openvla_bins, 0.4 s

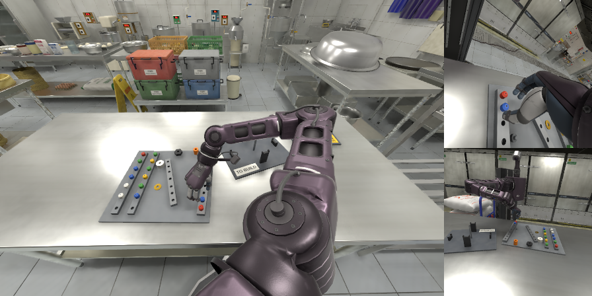R -69 151 498, -3 74 67, -59 53 -61, 36, tips 16 11 105, 19 59 105, 4 59 105, -8 34 53, -18 32 48. Base. Head -52 44. Camera 531, 0 -72 -70

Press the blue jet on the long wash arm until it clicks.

128 128 128 128 128 128 119 135 121 127 127 119 125 128 120 123 128 127 127 128 127 127 128 128 128 128 128
